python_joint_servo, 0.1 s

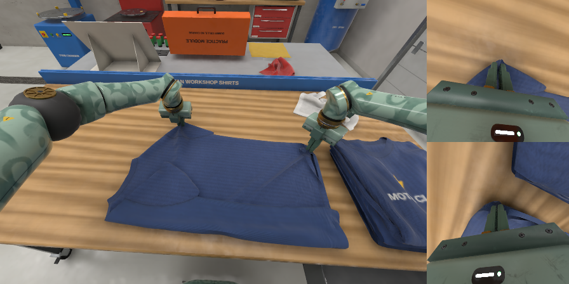R joints 95 44 -106 73 -112 86 54, 568 -332 854, -2 0 -100, -77 -64 2, 2. L joints 93 17 -107 54 -115 68 24, 680 165 851, 31 0 -95, 0 -100 0, 6. Torso joints 299. Base. Head 3 49. Camera 160 4 1332, 66 3 -75, 5 -100 0
right.servo_j([1.655, 0.766, -1.847, 1.272, -1.953, 1.503, 0.947])
right.gripper.move(0.002)
left.servo_j([1.617, 0.301, -1.860, 0.950, -2.014, 1.183, 0.421])
left.gripper.move(0.006)
torso.move(0.299)
base.move(0.000, 0.000, 0.000)
head.move(0.049, 0.850)

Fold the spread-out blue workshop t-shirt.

right.servo_j([1.650, 0.721, -1.850, 1.186, -1.931, 1.504, 0.817])
right.gripper.move(0.000)
left.servo_j([1.614, 0.295, -1.858, 0.934, -2.010, 1.181, 0.410])
left.gripper.move(0.007)
